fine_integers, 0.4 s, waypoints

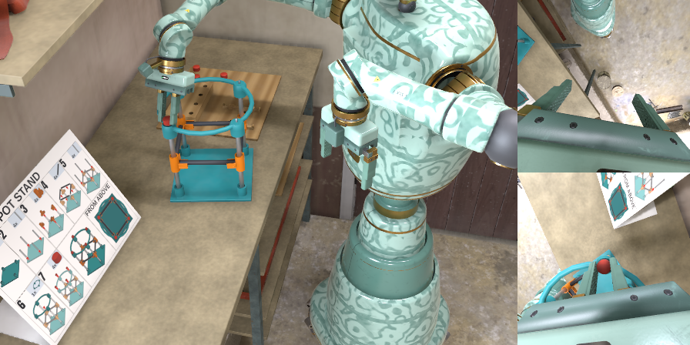R 561 -203 265, 25 24 -94, 69 -73 0, 23. L 313 253 379, 0 0 -100, -23 97 0, 110. Base. Camera 807 1109 1228, -26 -71 -66, -93 37 -4
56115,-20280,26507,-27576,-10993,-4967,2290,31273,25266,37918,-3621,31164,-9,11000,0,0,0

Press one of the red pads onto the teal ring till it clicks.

56168,-20195,24892,-27540,-10956,-4910,30,31271,25258,37917,-3622,31166,-11,11000,-2,-8,-4
